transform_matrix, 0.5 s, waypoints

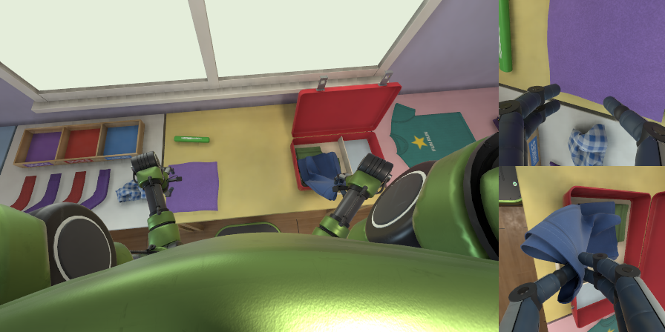R 287 -390 192, 40 3 -92, 92 7 40, 0, tips 0 -12 143, 12 4 146, -12 3 146. L 396 319 103, 34 0 -94, -94 0 -34, 54, tips 0 36 145, 12 -35 146, -12 -35 147. Base. Head -6 69. Camera 87 -6 1001, 36 -4 -93, -10 -100 0
right matrix: -0.072 0.915 0.396 0.287 0.997 0.067 0.027 -0.390 -0.002 0.397 -0.918 0.192; gripper: 0.000; thumb: 0.000 -0.012 0.143; index: 0.012 0.004 0.146; middle: -0.012 0.003 0.146
left matrix: -0.002 -0.939 0.343 0.396 -1.000 0.002 -0.001 0.319 0.001 -0.343 -0.939 0.103; gripper: 0.054; thumb: 0.000 0.036 0.145; index: 0.012 -0.035 0.146; middle: -0.012 -0.035 0.147
base: 0.000 0.000 0.000
head: -0.098 1.201

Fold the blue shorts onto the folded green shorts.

right matrix: -0.026 0.900 0.435 0.316 1.000 0.022 0.014 -0.387 0.003 0.435 -0.900 0.184; thumb: 0.000 0.004 0.135; index: 0.012 -0.012 0.137; middle: -0.012 -0.011 0.137
left matrix: -0.002 -0.939 0.343 0.396 -1.000 0.001 -0.002 0.319 0.001 -0.343 -0.939 0.103; gripper: 0.055
head: -0.096 1.200
